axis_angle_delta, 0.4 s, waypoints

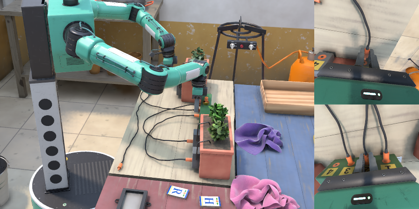R 598 -316 47, -4 -10 -99, 34 94 -11, 13. L 560 56 51, 13 -5 -99, 36 93 0, 13. Base. Camera 51 -1987 1066, 18 85 -50, 98 -20 1

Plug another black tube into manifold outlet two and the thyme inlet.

right position: 0.6 -0.3 0.1; rotation: 0.05 -1.00 0.00 1.1; gripper: 0.0
left position: 0.2 -0.1 -0.1; rotation: 0.59 0.78 -0.20 0.1; gripper: 0.0
base: 0.1 0.0 0.0
